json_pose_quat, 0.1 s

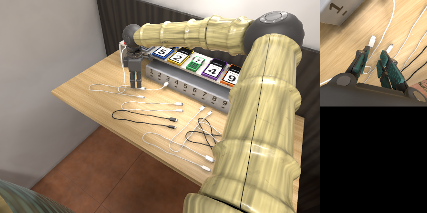R 802 24 861, -1 0 -100, -97 -23 0, 30. Camera 145 -172 1427, 68 7 -73, 16 -98 6
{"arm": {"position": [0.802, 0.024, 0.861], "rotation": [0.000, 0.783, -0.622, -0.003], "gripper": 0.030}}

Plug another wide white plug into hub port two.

{"arm": {"position": [0.816, 0.023, 0.839], "rotation": [-0.001, 0.766, -0.643, -0.001], "gripper": 0.024}}
